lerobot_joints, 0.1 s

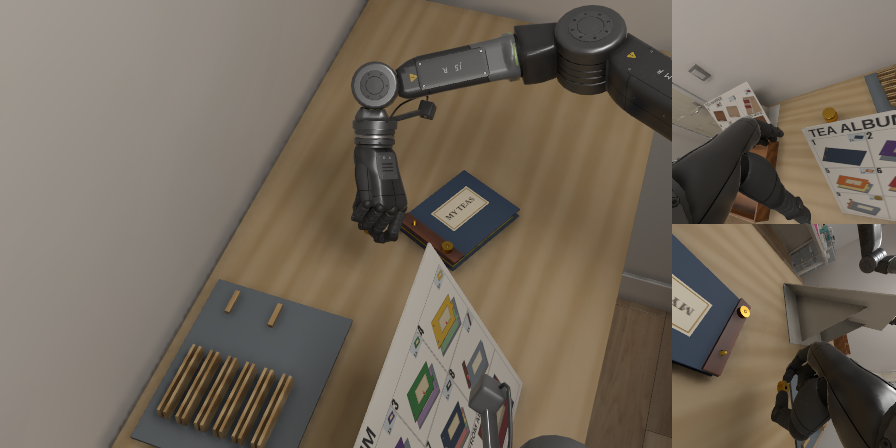R joints 89 65 -96 62 -42 77 49, 520 -427 62, 41 14 -90, -33 94 0, 5, tips 18 33 106, 18 60 108, 6 45 63, -10 43 56, -22 42 51. L joints 90 27 -45 86 50 -106 38, 588 171 318, 0 0 -100, -100 0 0, 96, tips 15 12 123, 21 -106 124, 4 -106 125, -13 -107 122, -28 -104 102. Torso joints 244. Base. Camera 649 405 1116, -6 -63 -78, -99 13 -2
{"right_j1.pos": 88.9, "right_j2.pos": 64.8, "right_j3.pos": -95.6, "right_j4.pos": 62.0, "right_j5.pos": -42.4, "right_j6.pos": 77.0, "right_j7.pos": 49.2, "right_grip.pos": 6, "right_thumb_x.pos": 17.5, "right_thumb_y.pos": 32.5, "right_thumb_z.pos": 106.2, "right_index_x.pos": 18.0, "right_index_y.pos": 60.2, "right_index_z.pos": 107.8, "right_middle_x.pos": 6.5, "right_middle_y.pos": 45.4, "right_middle_z.pos": 62.6, "right_ring_x.pos": -9.9, "right_ring_y.pos": 43.0, "right_ring_z.pos": 56.4, "right_little_x.pos": -21.6, "right_little_y.pos": 41.9, "right_little_z.pos": 51.1, "left_j1.pos": 90.4, "left_j2.pos": 26.7, "left_j3.pos": -44.7, "left_j4.pos": 85.9, "left_j5.pos": 50.5, "left_j6.pos": -106.4, "left_j7.pos": 38.4, "left_grip.pos": 100, "left_thumb_x.pos": 15.1, "left_thumb_y.pos": 12.0, "left_thumb_z.pos": 123.1, "left_index_x.pos": 21.1, "left_index_y.pos": -105.7, "left_index_z.pos": 124.2, "left_middle_x.pos": 4.0, "left_middle_y.pos": -106.2, "left_middle_z.pos": 125.3, "left_ring_x.pos": -12.5, "left_ring_y.pos": -106.9, "left_ring_z.pos": 121.5, "left_little_x.pos": -28.1, "left_little_y.pos": -104.4, "left_little_z.pos": 102.2, "t1.pos": 243.9, "forward.pos": 0.0, "left.pos": 0.0, "turn_left.pos": 0.0}

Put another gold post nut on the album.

{"right_j1.pos": 88.3, "right_j2.pos": 63.8, "right_j3.pos": -95.5, "right_j4.pos": 57.8, "right_j5.pos": -43.9, "right_j6.pos": 88.9, "right_j7.pos": 36.9, "right_grip.pos": 0, "right_thumb_x.pos": 17.9, "right_thumb_y.pos": 37.9, "right_thumb_z.pos": 103.2, "right_index_x.pos": 19.1, "right_index_y.pos": 53.9, "right_index_z.pos": 104.8, "right_middle_x.pos": 6.5, "right_middle_y.pos": 45.5, "right_middle_z.pos": 62.5, "right_ring_x.pos": -10.0, "right_ring_y.pos": 43.2, "right_ring_z.pos": 56.2, "right_little_x.pos": -21.4, "right_little_y.pos": 42.3, "right_little_z.pos": 51.1, "left_j1.pos": 90.4, "left_j2.pos": 26.7, "left_j3.pos": -44.7, "left_j4.pos": 85.9, "left_j5.pos": 50.5, "left_j6.pos": -106.4, "left_j7.pos": 38.4, "left_grip.pos": 100, "left_thumb_x.pos": 15.1, "left_thumb_y.pos": 12.0, "left_thumb_z.pos": 123.1, "left_index_x.pos": 21.1, "left_index_y.pos": -105.7, "left_index_z.pos": 124.2, "left_middle_x.pos": 4.0, "left_middle_y.pos": -106.2, "left_middle_z.pos": 125.3, "left_ring_x.pos": -12.5, "left_ring_y.pos": -106.9, "left_ring_z.pos": 121.5, "left_little_x.pos": -28.1, "left_little_y.pos": -104.4, "left_little_z.pos": 102.2, "t1.pos": 244.0, "forward.pos": -0.1, "left.pos": 0.3, "turn_left.pos": 0.0}
